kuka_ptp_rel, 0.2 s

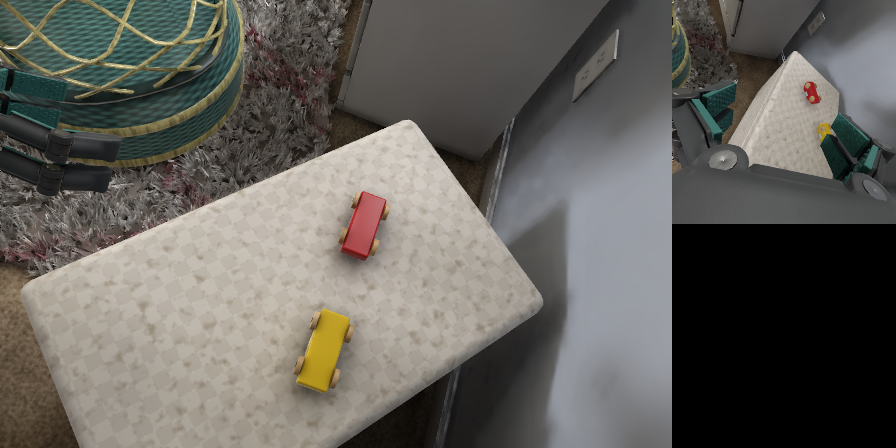R joints 121 45 28 121 15 -19 33, 604 -96 634, 3 81 -59, 91 23 36, 112. Torso joints 380. Camera 919 -65 1054, -30 32 -90, 44 88 17

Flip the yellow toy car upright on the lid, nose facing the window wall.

PTP_REL {A1 -2.68, A2 1.93, A3 2.22, A4 0.23, A5 1.55, A6 2.00, A7 -0.30}
